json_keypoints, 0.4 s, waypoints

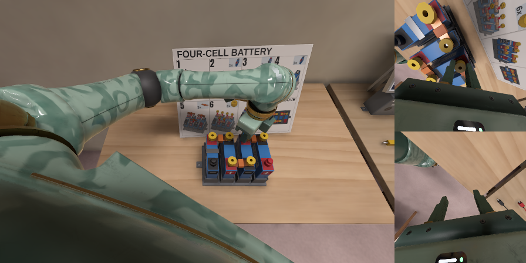R 402 -342 187, 1 0 -100, 100 -7 1, 60. L 423 44 145, 0 0 -100, 98 -19 0, 24. Base. Camera 109 35 607, 45 27 -85, 52 -86 0
{"right": {"points": [401.2, -341.3, 306.7, 362.3, -338.8, 186.3, 442.4, -344.8, 187.1]}, "left": {"points": [422.4, 43.5, 265.2, 444.5, 39.8, 145.2, 400.8, 48.1, 145.2]}, "base": [0.0, 0.0, 0.000]}

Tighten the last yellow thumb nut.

{"right": {"points": [401.7, -340.6, 307.3, 362.6, -338.5, 187.0, 442.7, -344.8, 187.7]}, "left": {"points": [421.5, 43.5, 265.6, 448.8, 38.2, 145.7, 395.3, 48.1, 145.4]}, "base": [0.6, 0.3, 0.000]}
